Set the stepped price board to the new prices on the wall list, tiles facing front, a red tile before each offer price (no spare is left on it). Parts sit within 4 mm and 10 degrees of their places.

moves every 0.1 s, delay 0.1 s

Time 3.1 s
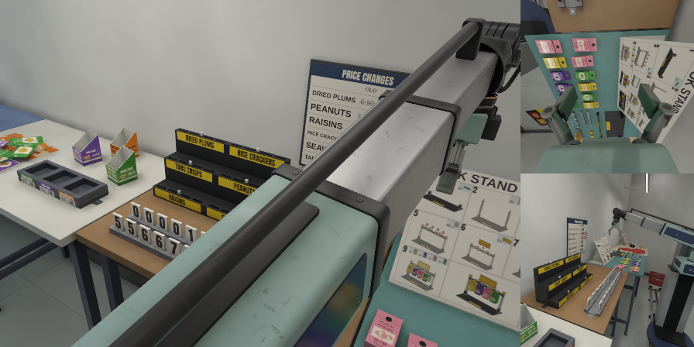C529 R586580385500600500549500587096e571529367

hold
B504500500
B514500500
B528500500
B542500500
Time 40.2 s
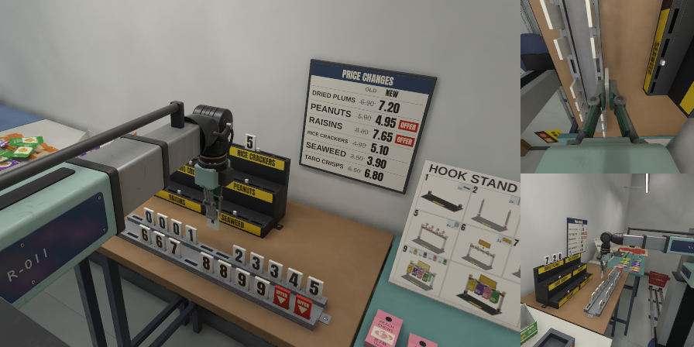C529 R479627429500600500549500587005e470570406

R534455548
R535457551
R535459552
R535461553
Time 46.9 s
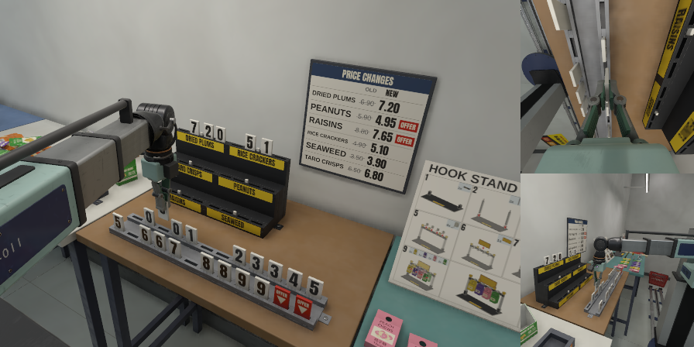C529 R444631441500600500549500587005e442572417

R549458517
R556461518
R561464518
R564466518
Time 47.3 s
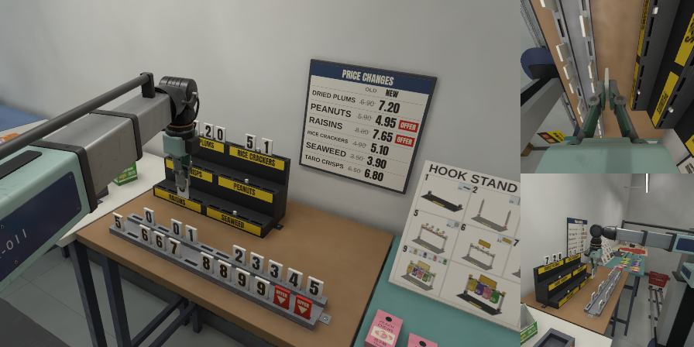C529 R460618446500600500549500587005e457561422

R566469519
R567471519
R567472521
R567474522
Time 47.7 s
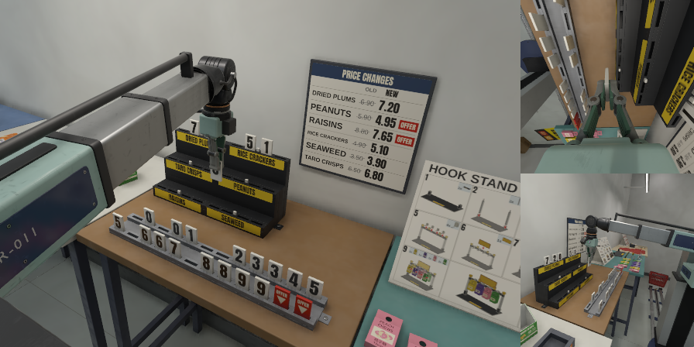C529 R482607451500600500549500587005e476552429

R566475524
R564478526
R559482528500500500500
R552486530
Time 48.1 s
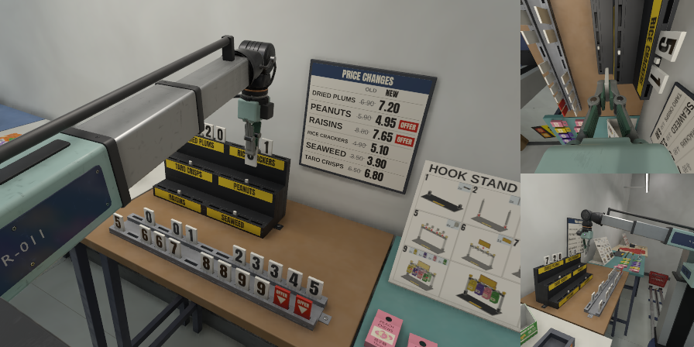C529 R501600457500600500549500587005e491547435

R541492530
R529498530
R518504525
R509509516
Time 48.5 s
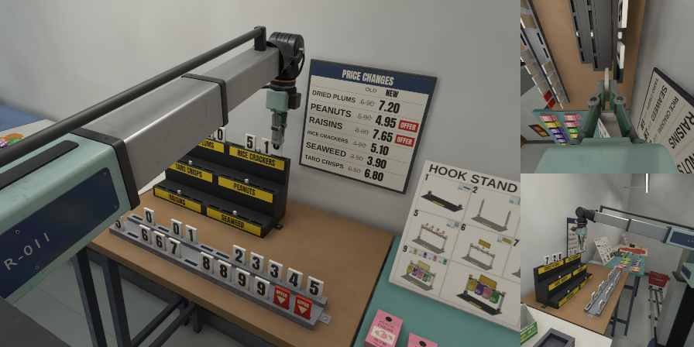C529 R517597468499600500549500587005e507544447

R503513507
R500514502
R499512500
hold
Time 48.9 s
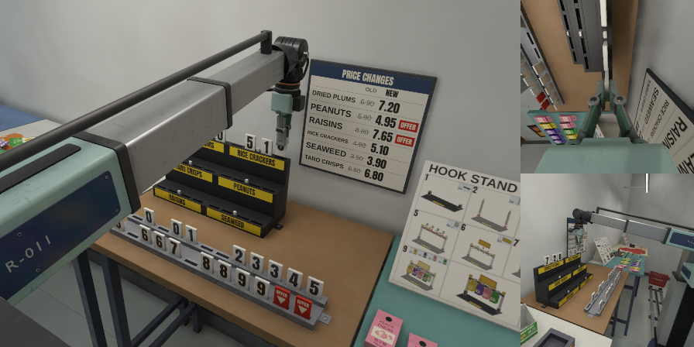C529 R519601471500600500549500587005e507547449

R500503500
hold
hold
R500505500
R500509500500500500514
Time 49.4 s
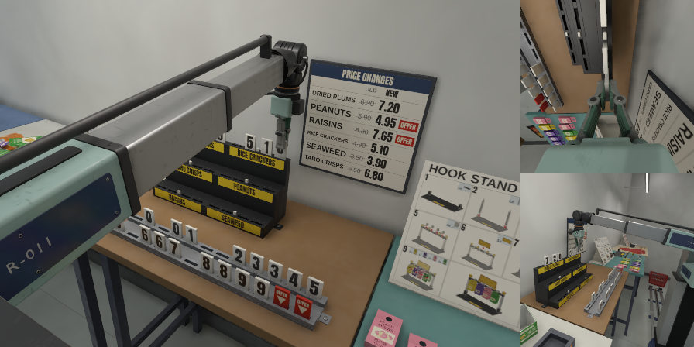C529 R519602471500600500549500587005e507548449

hold
R500505500
hold
R500499500
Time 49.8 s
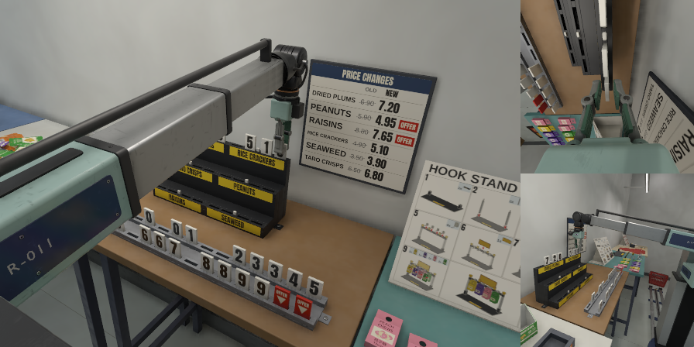C529 R519604471500600500549500587020e507550449

R500492500
R500483500
R498476499
R494473497
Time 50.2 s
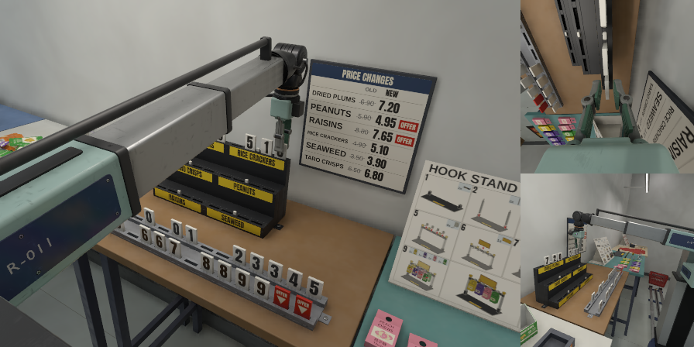C529 R519601471500600500549500587020e507546449

R486477491
R477484484
R467494476
R459505469
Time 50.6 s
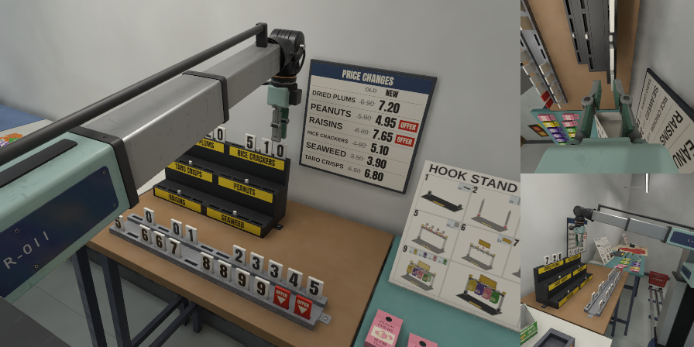C529 R514594468500600500549500587020e501541444

R452515464
R447522460
R446527458
R445530458
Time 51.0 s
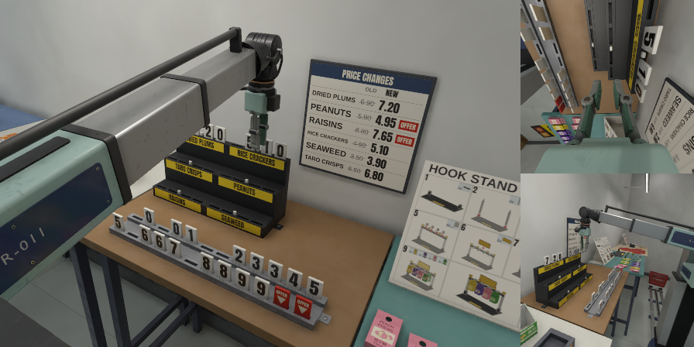C529 R498599456500600500549500587020e486547432

R446532459
R447533459
R448535459
R448535460
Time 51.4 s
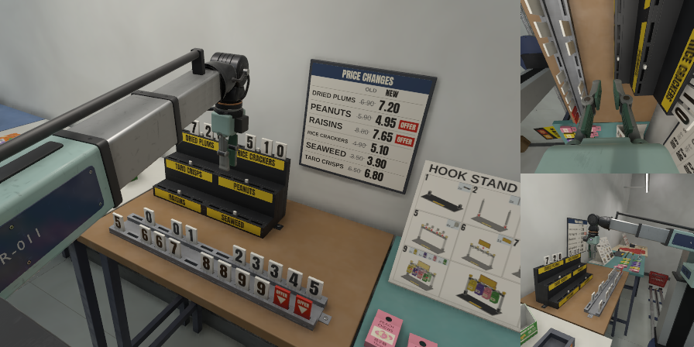C529 R480609443500600500549500587020e469556418

R448537461
R449538461
R450540462
R452542464
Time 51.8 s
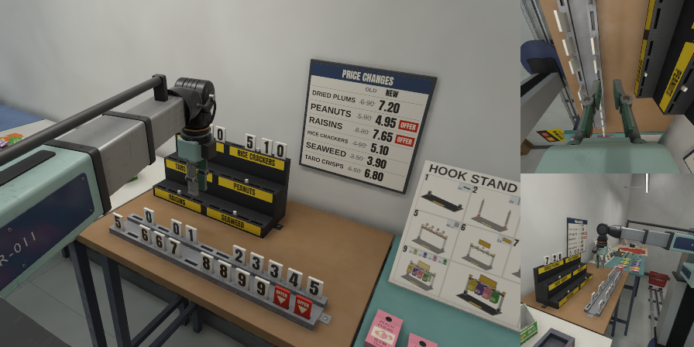C529 R462622431500600500549500587020e454567406

R457543468
R464542474
R474540482
R484537490
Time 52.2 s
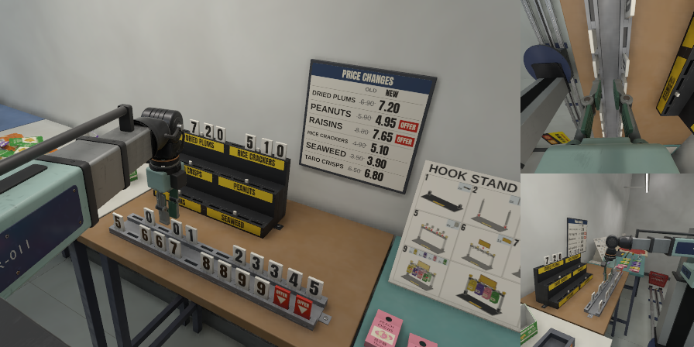C529 R448636421500600500549500587020e442579396

R491530496
R496522499
R499513500
hold
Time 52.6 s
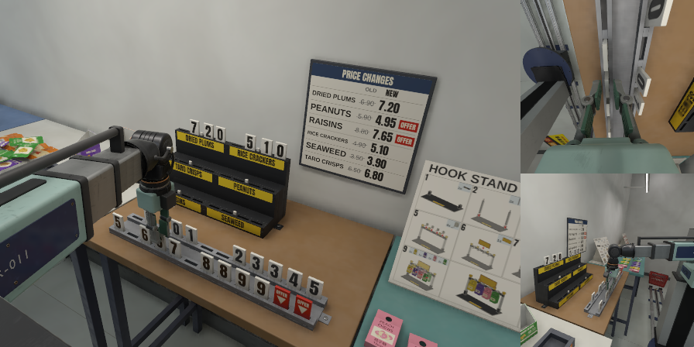C529 R445645420500600500549500587020e440586396

hold
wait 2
R500500500500500500480
hold
hold
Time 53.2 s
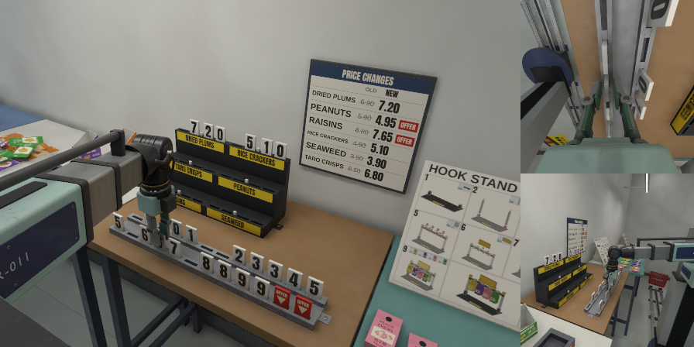C529 R445646420500600500549500587020e441586396

hold
hold
hold
R500496500
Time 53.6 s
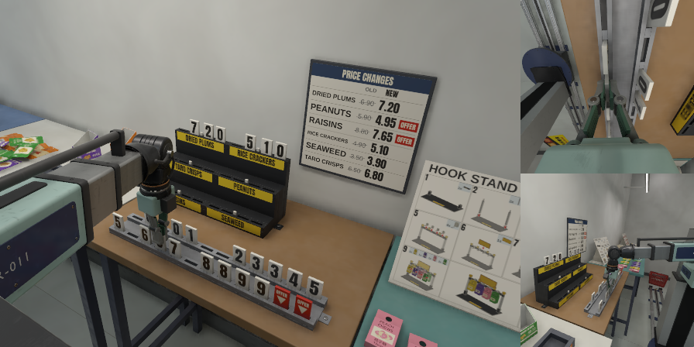C529 R445646420500600500549500587005e441586396

R500488500
R501478501
R502470503
R503465514
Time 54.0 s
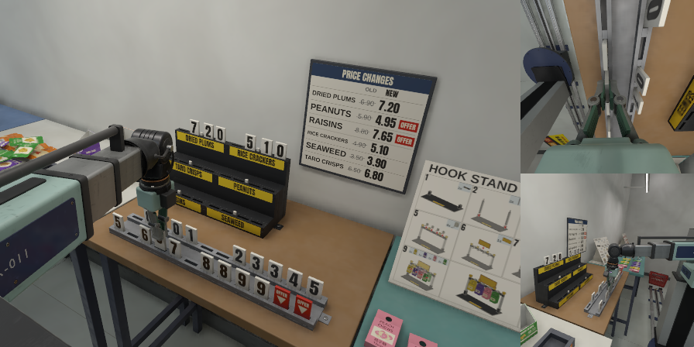C529 R445641420500600500549500587005e441582396

R503463530
R503463547
R501465559
R499468565
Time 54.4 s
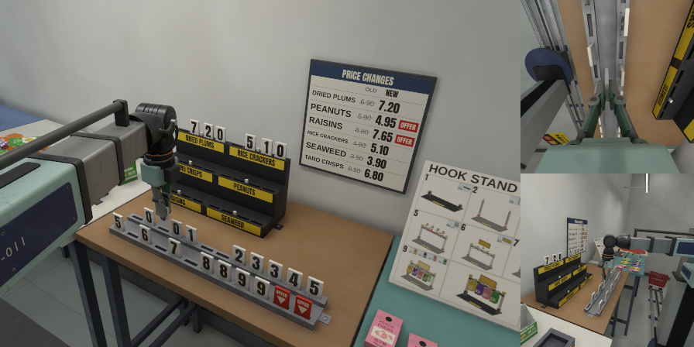C529 R446629433500600500549500587005e442572408

R497471569
R496474570
R495476571
R495479572
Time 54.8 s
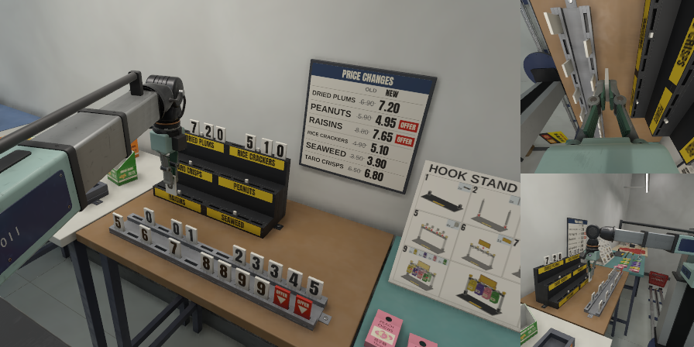C529 R446620455500600500549500587005e442564431

R495481573
R495484573
R496488572
R497496566
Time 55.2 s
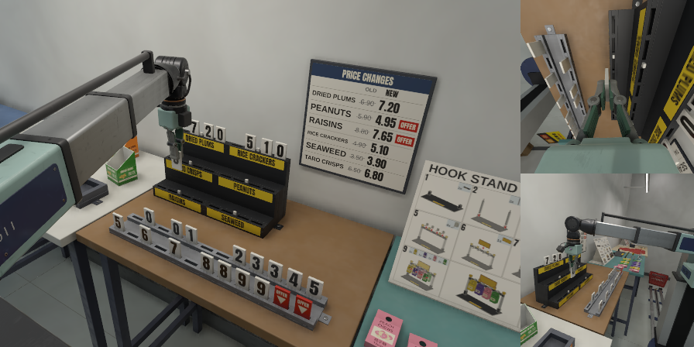C529 R445614479500600500549501587005e442559455

R500506555
R501513539
R501516522
R501515509
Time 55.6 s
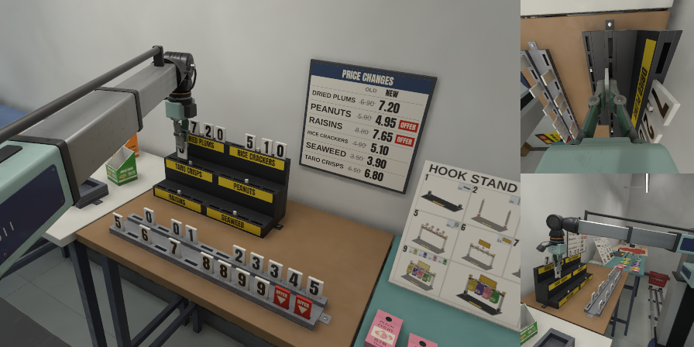C529 R446617494500600500549500587005e443561470

R500514502
R500511500
R500508500
hold
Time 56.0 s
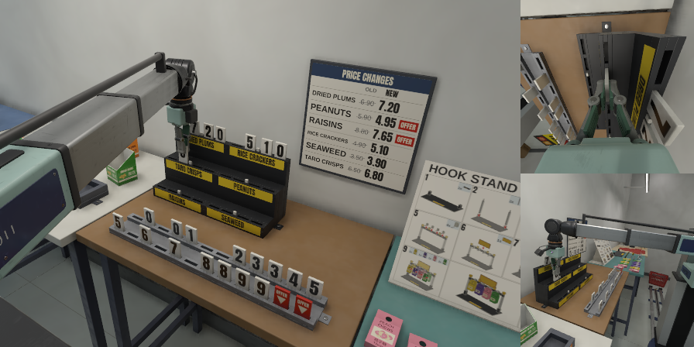C529 R446621495500600500549500587005e443565470

hold
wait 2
R500504500
R500508500500500500514
R500508500
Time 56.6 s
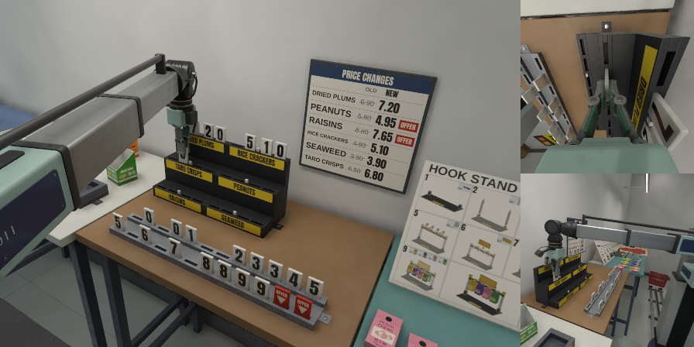C529 R446622495500600500549500587005e443566470

R500505500
hold
R500499500
R500492500
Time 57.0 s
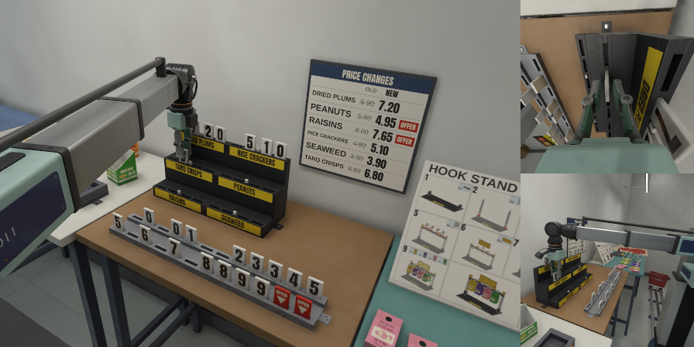C529 R446623495500600500549500587020e443567470

R501483499
R503476497
R505473494
R509476484
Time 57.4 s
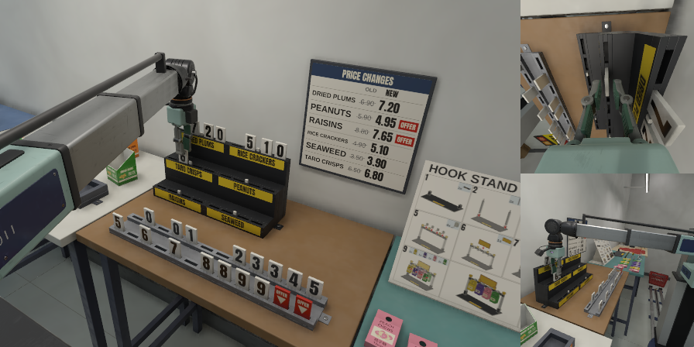C529 R446618494500600500549500587020e444561469

R512481472
R516490457
R519498446
R522505438
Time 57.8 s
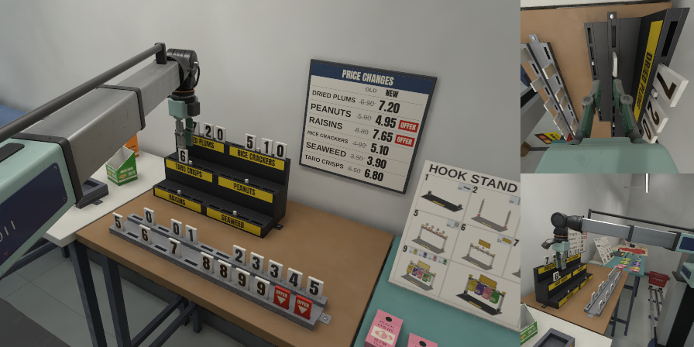C529 R450612485500600500549500587020e447557458

R523509433
R522513431
R523515431
R522517431
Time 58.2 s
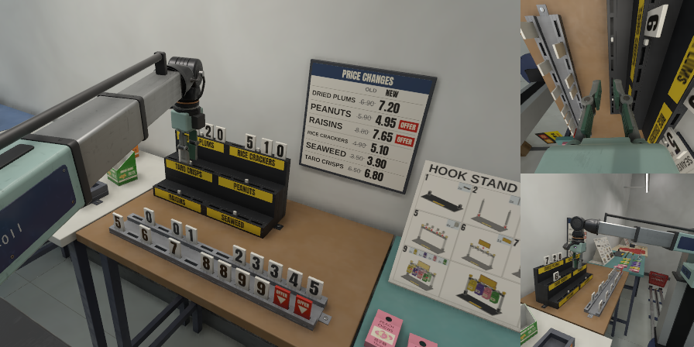C529 R457615463500600500549500587020e453561435

R523518431
R522519431
R522520431
R522522432
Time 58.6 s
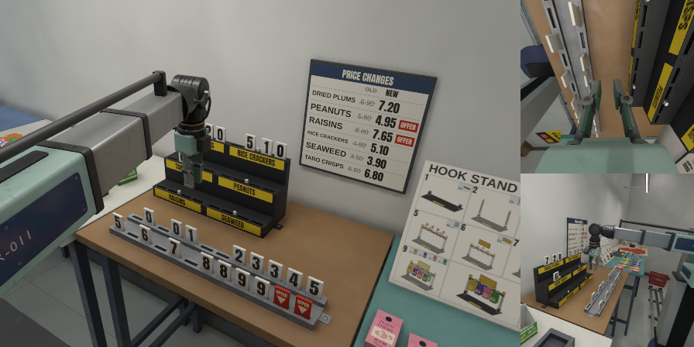C529 R464621440500600500549500587020e458566413

R523524432
R522526435
R522527438
R520529446
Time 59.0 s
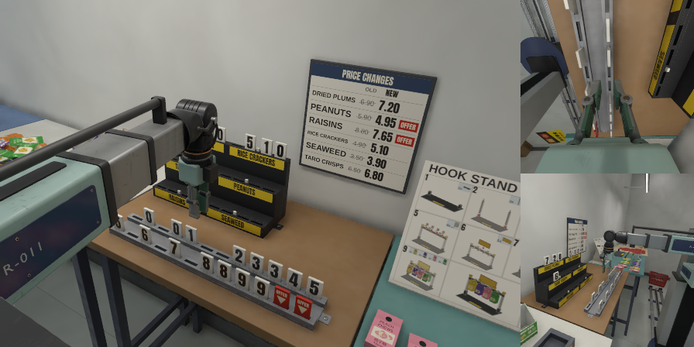C529 R470629418500600500549500587020e463573392

R518531455
R514533469
R510532482
R506527492
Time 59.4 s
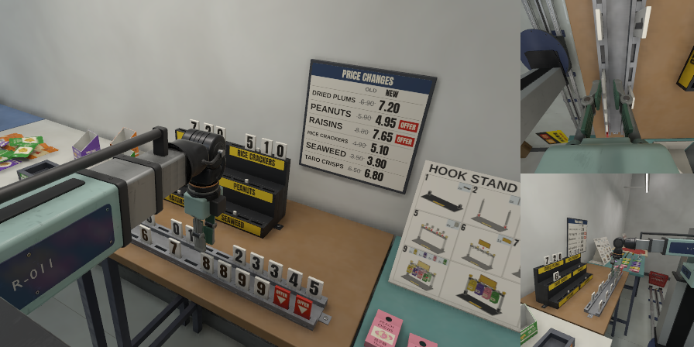C529 R475640403499600500549500587020e466582380

R503521497
R501513499
hold
R500502500
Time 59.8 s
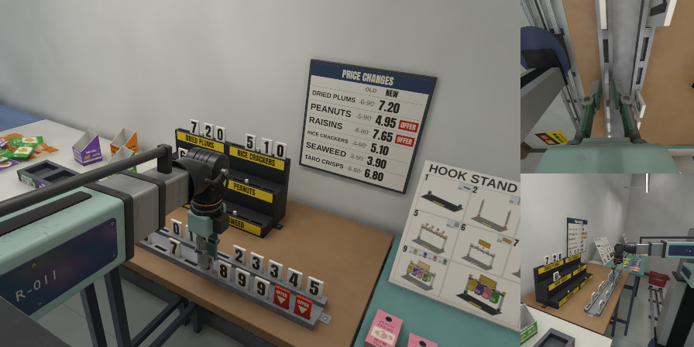C529 R476646402500600500549500587020e466586380

hold
hold
R500500500500500500480
hold
hold
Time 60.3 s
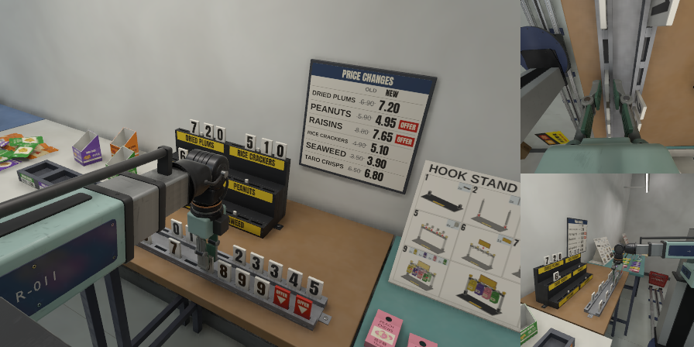C529 R476646402500600500549500587014e466586380

hold
hold
hold
R500495500
R500487500
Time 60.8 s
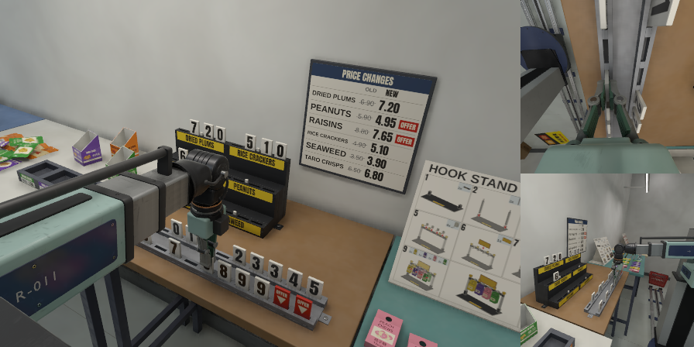C529 R476646402500600500549500587005e466586380

R500480501
R499477502
R497475511
R494474525
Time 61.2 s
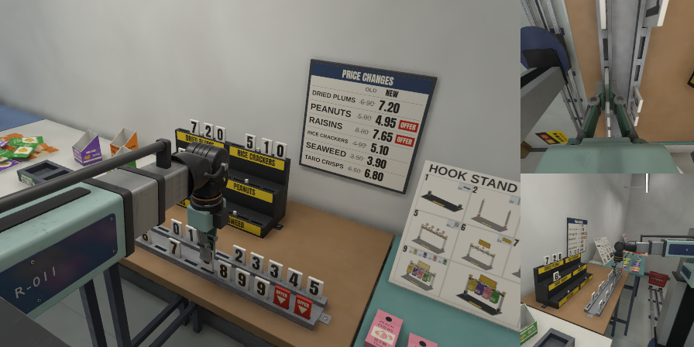C529 R476640403500600500549500587005e466580380

R491472541
R488472555
R486473563
R484475568
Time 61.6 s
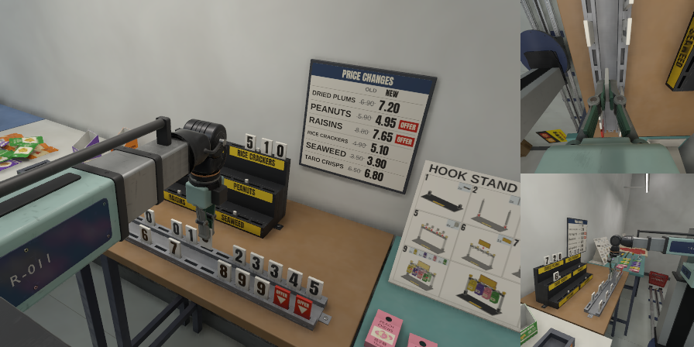C529 R474631416500600500549500587005e464573395

R483478570
R482480570
R481482571
R481482571
